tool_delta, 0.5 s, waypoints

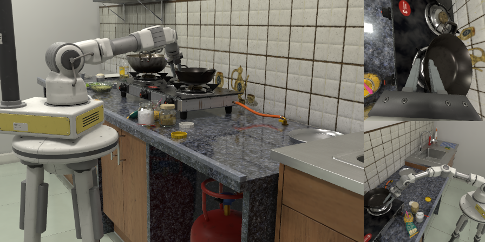R -21 247 2071, 15 76 63, 85 -43 32, 22. Camera 1276, 0 23 97, 100 -1 0

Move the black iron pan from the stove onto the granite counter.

R500500514499501500500
